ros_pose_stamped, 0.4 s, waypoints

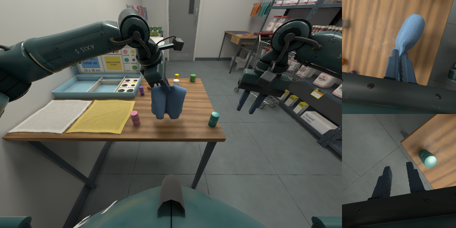R 421 -259 159, -2 5 -100, 41 91 4, 28. L 500 15 195, 32 -33 -89, -94 0 -34, 5. Base. Head 0 42. Camera 113 0 409, 74 0 -67, 0 -100 0
right_pose: {position: {x: 0.4207, y: -0.2588, z: 0.1588}, orientation: {x: -0.211, y: -0.977, z: -0.022, w: 0.017}}
right_gripper: {position: 0.0282}
left_pose: {position: {x: 0.5000, y: 0.0155, z: 0.1949}, orientation: {x: -0.667, y: 0.706, z: -0.238, w: 0.004}}
left_gripper: {position: 0.0047}
base: {forward: 0.0000, left: 0.0000, turn_left: 0.000}
head: {pan: 0.002, tilt: 0.732}

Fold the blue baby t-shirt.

right_pose: {position: {x: 0.4207, y: -0.2588, z: 0.1585}, orientation: {x: -0.211, y: -0.977, z: -0.022, w: 0.017}}
left_pose: {position: {x: 0.4999, y: 0.0158, z: 0.1947}, orientation: {x: -0.667, y: 0.706, z: -0.238, w: 0.004}}
left_gripper: {position: 0.0000}
base: {forward: 0.0129, left: -0.0001, turn_left: 0.000}
